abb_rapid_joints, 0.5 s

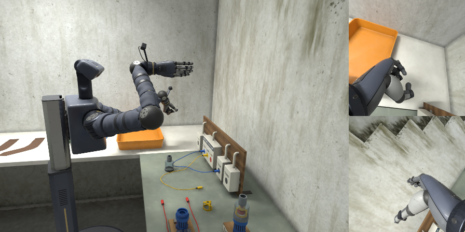R joints 117 59 -59 127 42 -101 149, 480 -272 685, 94 33 1, 33 -94 2, 96, tips 15 -12 123, 21 106 124, 4 106 125, -13 107 122, -28 104 102. L joints 60 16 -25 77 2 -101 127, 738 278 280, 73 -20 -66, 8 -92 38, 13, tips 18 -27 107, 17 -67 108, 6 -44 74, -10 -40 66, -21 -39 60. Torso joints 687. Base. Camera -86 -1303 748, 44 86 -27, 89 -45 2
T_ROB_R: MoveAbsJ [117.3,59.3,-59.4,126.9,41.9,-100.9,149.3], vmax, fine, tool0;
T_ROB_R: g_MoveTo 96.0;
T_ROB_R: Set_thumb [14.9,-12.0,123.1];
T_ROB_R: Set_index [21.1,105.6,124.2];
T_ROB_R: Set_middle [3.9,106.3,125.3];
T_ROB_R: Set_ring [-12.5,106.7,121.6];
T_ROB_R: Set_little [-28.1,104.4,102.2];
T_ROB_L: MoveAbsJ [60.1,16.3,-24.7,77.2,1.8,-101.3,127.0], vmax, fine, tool0;
T_ROB_L: g_MoveTo 13.2;
T_ROB_L: Set_thumb [17.6,-27.1,106.7];
T_ROB_L: Set_index [17.4,-66.6,107.7];
T_ROB_L: Set_middle [6.5,-43.8,74.1];
T_ROB_L: Set_ring [-10.2,-40.1,66.0];
T_ROB_L: Set_little [-21.2,-38.7,59.7];
Set_torso [686.5];
Set_base [0.0,0.0,0.0];

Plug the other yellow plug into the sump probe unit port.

T_ROB_R: MoveAbsJ [117.2,59.8,-59.1,127.1,42.2,-100.7,149.2], vmax, fine, tool0;
T_ROB_L: MoveAbsJ [60.2,16.0,-24.9,77.0,1.6,-101.4,127.2], vmax, fine, tool0;
T_ROB_L: g_MoveTo 13.4;
T_ROB_L: Set_thumb [17.2,-26.6,105.9];
T_ROB_L: Set_index [16.9,-66.6,107.7];
T_ROB_L: Set_middle [6.5,-43.9,74.3];
T_ROB_L: Set_ring [-10.3,-40.0,66.0];
T_ROB_L: Set_little [-21.5,-38.8,59.7];
Set_base [3.1,0.1,3.6];
